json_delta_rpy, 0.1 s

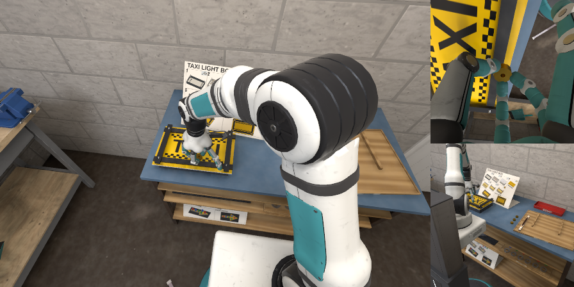R 445 321 126, 0 0 -100, -73 68 0, 21, tips 0 -17 145, 89 -29 145, 11 15 146, -11 15 146, -89 -29 145. Base. Head 8 53. Camera 15 199 796, 59 8 -80, 14 -99 0

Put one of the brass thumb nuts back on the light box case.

{"arm": {"position": {"x": -0.3, "y": 11.7, "z": 0.0}, "rotation": {"roll": -0.1, "pitch": 0.1, "yaw": 5.7}, "grip": 0.04}}
